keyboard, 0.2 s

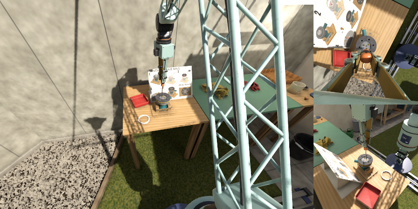R 41 458 794, 0 100 -1, 42 0 -91, 31. Base. Camera 778, 0 67 74, 100 0 0

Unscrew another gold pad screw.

> f1 s4 e18 x9
